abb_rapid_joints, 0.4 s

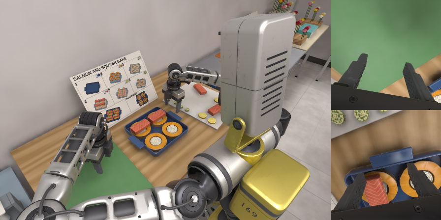R joints 84 31 -75 89 -97 101 -39, 490 -137 89, 1 0 -100, -100 -8 -1, 71. L joints 121 69 -114 117 -78 90 86, 376 300 122, 0 0 -100, 64 -77 0, 62. Torso joints 395. Base. Camera -89 412 755, 57 -50 -65, -64 -77 3
T_ROB_R: MoveAbsJ [83.6,31.3,-75.3,88.7,-96.6,100.9,-38.5], vmax, fine, tool0;
T_ROB_R: g_MoveTo 70.7;
T_ROB_L: MoveAbsJ [121.4,68.7,-114.2,116.9,-77.8,89.9,85.7], vmax, fine, tool0;
T_ROB_L: g_MoveTo 61.8;
Set_torso [395.0];
Set_base [0.0,0.0,0.0];

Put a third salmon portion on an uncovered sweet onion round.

T_ROB_R: MoveAbsJ [81.4,48.9,-73.2,102.6,-93.7,101.6,-40.5], vmax, fine, tool0;
T_ROB_L: MoveAbsJ [121.4,68.7,-114.2,117.0,-77.9,89.8,85.8], vmax, fine, tool0;
Set_base [-0.1,0.0,0.0];
